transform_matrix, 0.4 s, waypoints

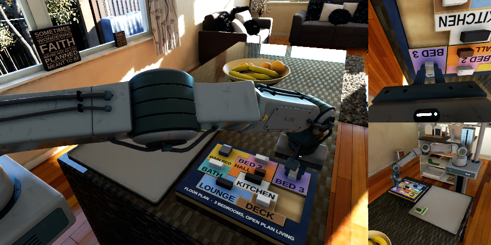R 601 -492 47, 20 0 -98, 0 100 0, 21. Base. Camera 68 -491 532, 69 47 -55, 54 -84 -6
matrix: -0.981 0.001 0.196 0.601 0.002 1.000 0.004 -0.492 -0.196 0.004 -0.981 0.047; gripper: 0.021
base: 0.000 0.000 0.000

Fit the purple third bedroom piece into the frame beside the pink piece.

matrix: -0.980 0.002 0.197 0.602 0.003 1.000 0.004 -0.491 -0.197 0.005 -0.980 0.047; gripper: 0.034
base: 0.000 0.000 0.001
